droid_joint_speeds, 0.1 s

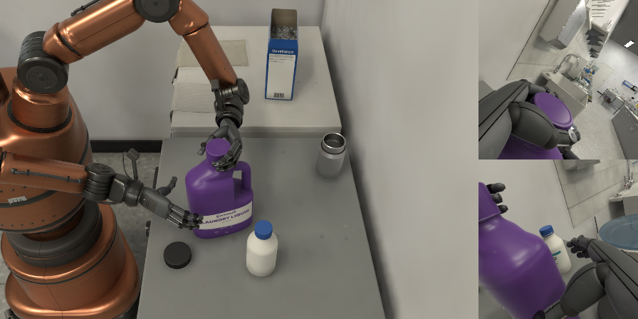R joints -33 105 46 67 -15 -20 17, 259 516 150, -47 80 -37, 86 50 -1, 81, tips 13 -29 92, 18 107 91, 3 108 93, -10 109 90. L joints 100 35 13 100 79 83 -67, 241 569 274, 74 -67 -9, -67 -74 0, 36, tips 12 -15 105, 17 -71 107, 4 -55 105, -11 -63 102. Torso joints 235. Camera 953 620 1033, -68 1 -73, 1 100 1

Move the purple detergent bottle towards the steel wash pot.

[0.44, -0.28, -0.07, 0.56, -0.09, -0.06, -0.03, 0.01, 0.000, 0.000, 0.000, 0.000, 0.000, 0.000, 0.000, 0.000, 0.000, 0.000, 0.000, 0.000, 0.00, 0.01, 0.00, -0.01, 0.00, 0.00, 0.00, 0.74, 0.000, 0.000, 0.000, 0.000, 0.000, 0.000, 0.000, 0.000, 0.000, 0.000, 0.000, 0.000, 0.000]
